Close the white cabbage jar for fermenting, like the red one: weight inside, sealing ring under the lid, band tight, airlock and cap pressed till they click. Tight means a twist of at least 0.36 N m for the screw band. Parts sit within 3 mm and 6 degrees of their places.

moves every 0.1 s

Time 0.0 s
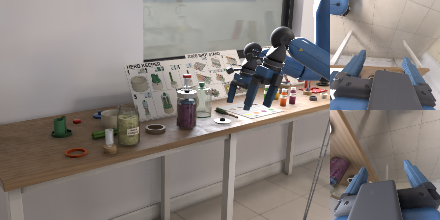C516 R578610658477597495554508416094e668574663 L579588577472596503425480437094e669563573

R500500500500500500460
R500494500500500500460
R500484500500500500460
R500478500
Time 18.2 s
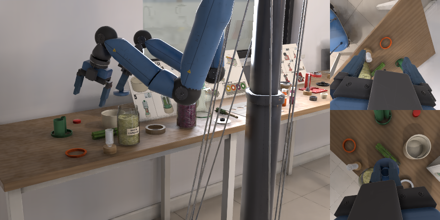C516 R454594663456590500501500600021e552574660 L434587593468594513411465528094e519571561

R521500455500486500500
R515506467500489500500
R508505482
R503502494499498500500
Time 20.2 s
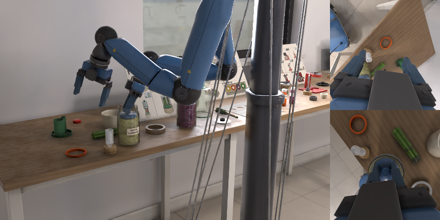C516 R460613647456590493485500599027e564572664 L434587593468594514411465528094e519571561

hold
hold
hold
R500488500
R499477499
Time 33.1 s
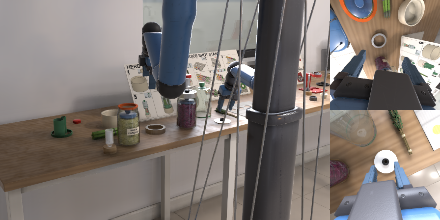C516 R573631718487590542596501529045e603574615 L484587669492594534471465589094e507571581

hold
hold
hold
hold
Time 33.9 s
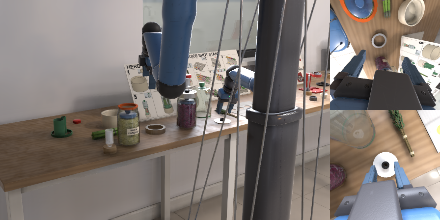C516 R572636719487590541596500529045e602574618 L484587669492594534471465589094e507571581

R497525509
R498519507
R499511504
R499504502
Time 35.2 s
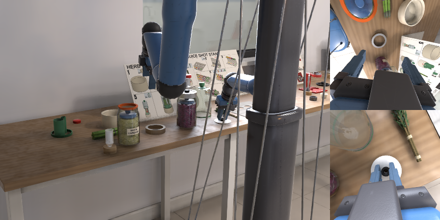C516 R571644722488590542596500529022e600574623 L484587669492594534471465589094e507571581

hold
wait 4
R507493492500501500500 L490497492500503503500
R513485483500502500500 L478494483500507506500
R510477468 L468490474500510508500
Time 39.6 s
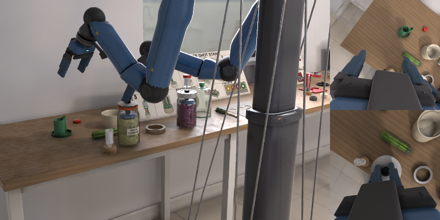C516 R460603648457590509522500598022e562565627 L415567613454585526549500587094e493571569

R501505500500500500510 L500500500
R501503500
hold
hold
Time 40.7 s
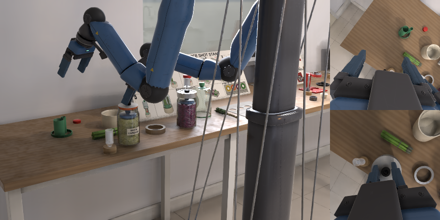C516 R461604648457590509522500598032e563565627 L415567613454585526549500587094e493571569

R503490499501498499500
R507481499503494498540
R518480500505486495540
R529485502508479492540
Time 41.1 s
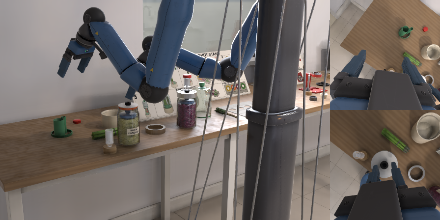C516 R466597648461592508507494600039e564566627 L414567613454585526549500587094e493571569

R536495509509476490540
R538506517509475489540
R536516523508475489533
R532523526508475489500
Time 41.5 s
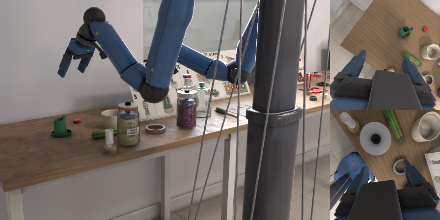C516 R482601656472596508468483593094e570568629 L415567613454585526549500587094e493571569

R527528527507474489500
R523530528505474489500
R520531528503474490500
R516532528503473490500
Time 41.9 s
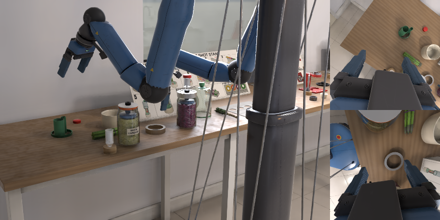C516 R491615669485599506431485571094e573569632 L415567613454585526549500587094e493571569

R512534528502473491500
R507533527500473492500
R500532526499473492500
R494529523499474493500
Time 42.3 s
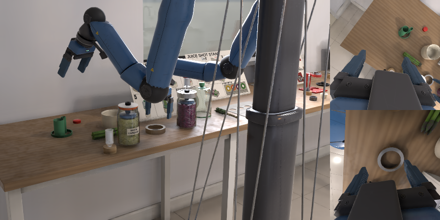C516 R493630680496600502407495537094e566565639 L415567613454585526549500587094e493571569

R490521517499478495500
R488513510499483497500
R492505504500491499500
hold
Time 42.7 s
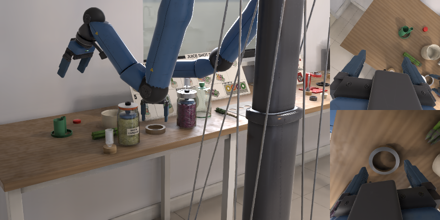C516 R489635684500600500401500517094e557559645 L414567613454585526549500587094e493571569

R501499499500500500500
hold
hold
R500506501
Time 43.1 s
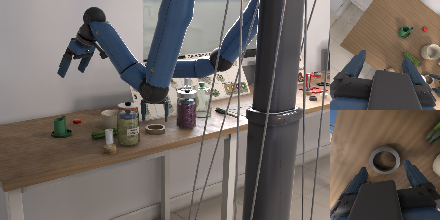C516 R490635684500600500402500517094e557559645 L415567613454585526549500587094e493571569

R501513500
R501516500
R500516500
R500516500
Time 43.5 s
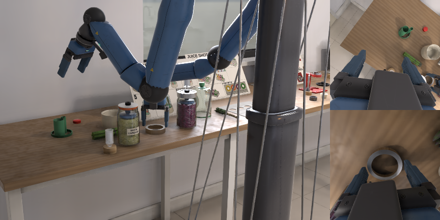C516 R490642684500600500402500517094e555557646 L415567613454585526549500587094e493571569

R500515500
R501512500
R500507500
hold
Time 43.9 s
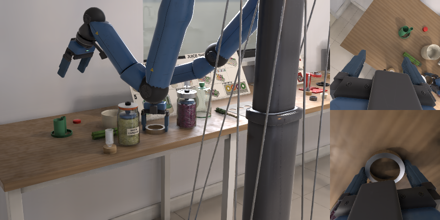C516 R490647684500600500402500517094e553555648 L414567613454585526549500587094e493571569

hold
R500500500500500500460
R500501500500500500460
R500500500500500500460
hold
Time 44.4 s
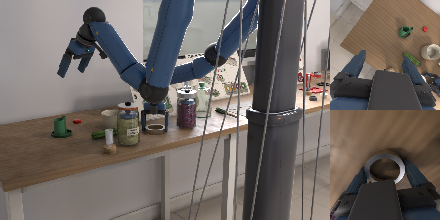C516 R490647684500600500402500517094e552555648 L415567613454585526549500587094e493571569

hold
R500500500500500500490
R500500500500500500490
R500500500500500500490
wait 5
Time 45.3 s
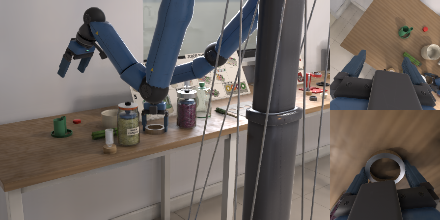C516 R490647684500600500402500517089e552555648 L415567613454585526549500587094e493571569

R501487499500497500500
R500473499500494500500
R499460498500489500500
R498450497500485500500
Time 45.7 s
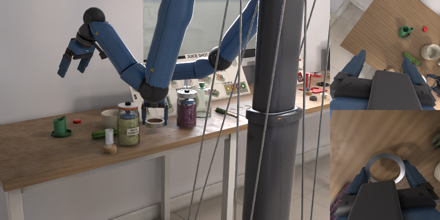C516 R489637684500600500400500508089e557559645 L414567613454585526549500587094e493571569

R497445495500482500500
R494445492500481500500
R491447488500480499500
R487448484500478499500
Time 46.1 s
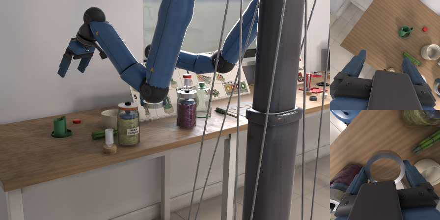C516 R487613680499600501402499480089e558560643 L415567613454585526549500587094e493571569

R482453477499476499500
R478459471499475500500
R473470464500474500500
R469483459500473500500
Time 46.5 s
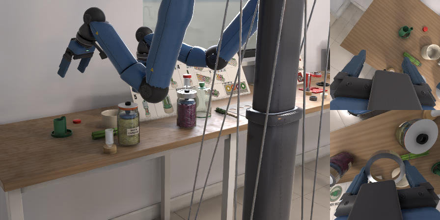C516 R478596668500600500416500445089e550556640 L415567613454585526549500587094e493571569

R468498457500473500500
R470508459500474500500
R475512467500479500500
R482511477499485501500
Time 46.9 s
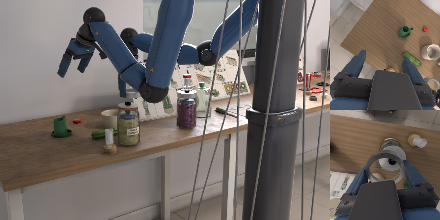C516 R465598651501600501443501418089e542551633 L414567613454585526549500587094e493571569

R491507489499492501500
R498502497
hold
hold
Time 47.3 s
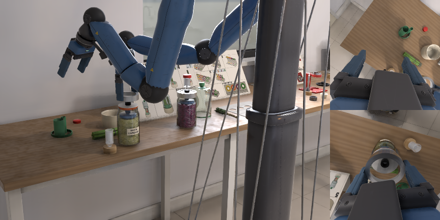C516 R463599648500600500449500414089e541550632 L415567613454585526549500587094e493571569

R500504500
R501508500
R501511500
R500512500
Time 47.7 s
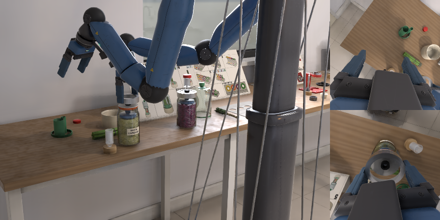C516 R463603648500600500449500414089e541550632 L414567613454585526549500587094e493571569

R500513500
R500512500
R500509500
R500506500
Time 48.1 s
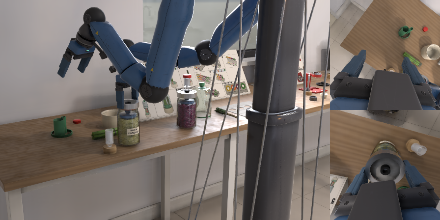C516 R463608648500600500449500414089e541551632 L415567613454585526549500587094e493571569

hold
R501501500
hold
hold
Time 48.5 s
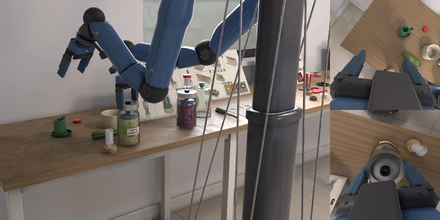C516 R463609648500600500449500414089e541551632 L414567613454585526549500587094e493571569

R501500500500513500500
R501501500500528500500
R501501500500540500500
R501501500500548500500
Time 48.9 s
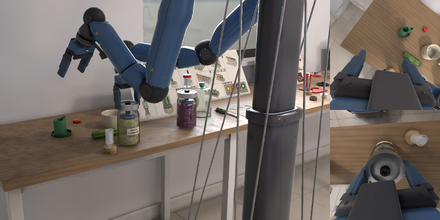C516 R463609648500600500421500439089e541550632 L415567613454585526549500587094e493571569

R501501500500551500500
R501501500500552500500
R501501500500553500500
R501501500500553500500
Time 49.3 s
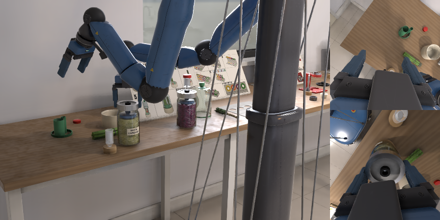C516 R463609648500600500401500514089e541551632 L415567613454585526549500587094e493571569

R500501500500552500500
R500501500500552500500
R500501500500553500500
R500501500500553500500 L500500500
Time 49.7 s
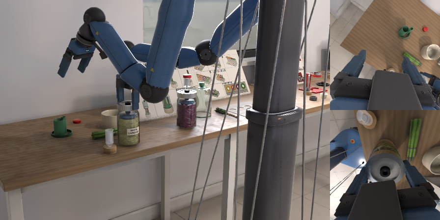C516 R463609648500600500441500580089e541551632 L415567613454585526549500587094e493571569

R500501500500553500500
R500501500500552500500
R500501500500552500500
R500501500500550500500
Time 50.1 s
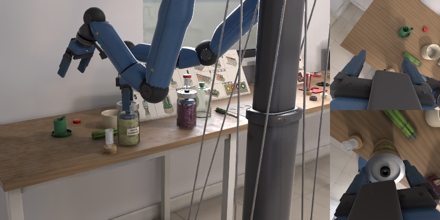C516 R463609648499600500516500599089e542551632 L415567613454585526549500587094e493571569

R500501501500538500500
R500501501500525499500
R500501501500519499500
R500501501500517500500
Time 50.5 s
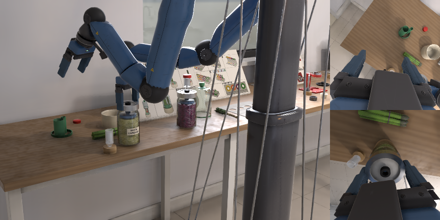C516 R463609648500600500558500582089e541551632 L415567613454585526549500587094e493571569

R500501501500517500500
R500501501500520500500
R500501501500532500500
R500501501500543500500
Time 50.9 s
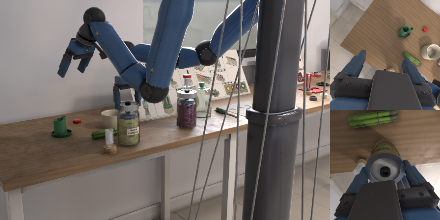C516 R463609648500600500583500556089e541551632 L415567613454585526549500587094e493571569

R500501501500537500500
R500501501500524500500
R500501501500518500500
R500501501500517500500
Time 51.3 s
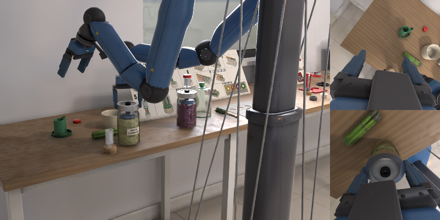C516 R463609648500600500599500516089e541551632 L415567613454585526549500587094e493571569

R500501501500518500500
R501501501500520500500
R501501501500532500500
R501501501500543500500
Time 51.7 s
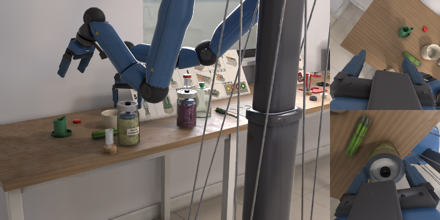C516 R463610648500600500598500480089e541551632 L415567613454585526549500587094e493571569

R501501501500536500500
R501501501500524500500
R501501501500519500500
R501501501500518500500
